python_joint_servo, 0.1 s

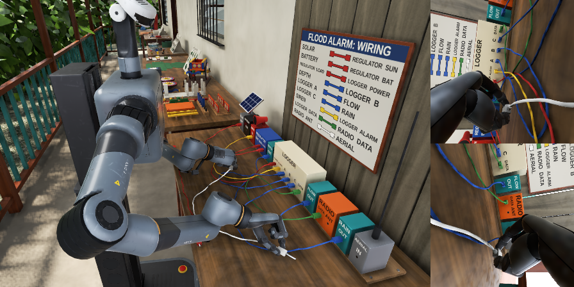R joints -20 81 -32 127 -32 -45 60, 454 -349 874, 44 -51 -74, 86 48 18, 3, tips 16 33 123, 25 59 125, 6 45 63, -14 43 56. L joints -9 26 -60 123 -55 -81 30, 392 107 873, 37 57 -73, -91 36 -19, 1, tips 15 -35 123, 25 -59 125, 6 -45 64, -14 -43 57. Torso joints 675. Base. Camera 207 -892 1499, 10 89 -45, 99 -12 -1
right.servo_j([-0.345, 1.407, -0.550, 2.210, -0.560, -0.778, 1.053])
right.gripper.move(0.003)
right.move_thumb(0.016, 0.033, 0.123)
right.move_index(0.025, 0.059, 0.125)
right.move_middle(0.006, 0.045, 0.063)
right.move_ring(-0.014, 0.043, 0.056)
left.servo_j([-0.158, 0.454, -1.049, 2.148, -0.960, -1.416, 0.529])
left.gripper.move(0.001)
left.move_thumb(0.015, -0.035, 0.123)
left.move_index(0.025, -0.059, 0.125)
left.move_middle(0.006, -0.045, 0.064)
left.move_ring(-0.014, -0.043, 0.057)
torso.move(0.675)
base.move(0.000, 0.000, 0.000)

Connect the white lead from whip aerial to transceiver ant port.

right.servo_j([-0.363, 1.454, -0.486, 2.136, -0.614, -0.585, 1.119])
right.gripper.move(0.000)
right.move_thumb(0.018, 0.041, 0.121)
right.move_index(0.024, 0.050, 0.122)
right.move_ring(-0.013, 0.043, 0.057)
left.servo_j([-0.050, 0.422, -1.072, 2.097, -0.858, -1.329, 0.453])
left.gripper.move(0.000)
left.move_thumb(0.020, -0.051, 0.117)
left.move_index(0.024, -0.042, 0.118)
left.move_middle(0.006, -0.045, 0.063)
left.move_ring(-0.013, -0.043, 0.057)
